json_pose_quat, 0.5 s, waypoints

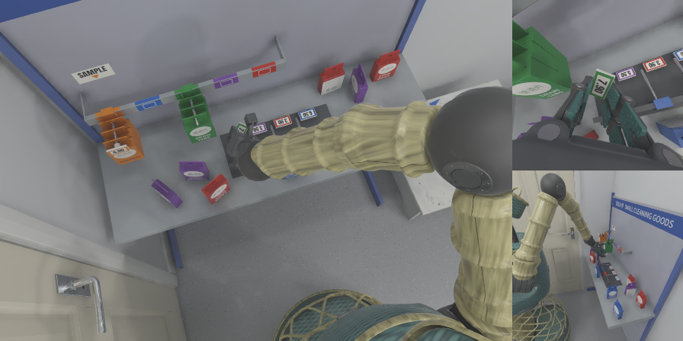R 700 44 143, 63 -1 -77, -55 -71 -44, 27. Camera 257 143 1115, 33 -10 -94, -43 -90 -5
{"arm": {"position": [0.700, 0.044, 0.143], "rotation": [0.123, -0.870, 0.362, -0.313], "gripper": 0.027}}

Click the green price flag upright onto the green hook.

{"arm": {"position": [0.683, 0.075, 0.182], "rotation": [-0.123, -0.877, 0.011, -0.464], "gripper": 0.000}}
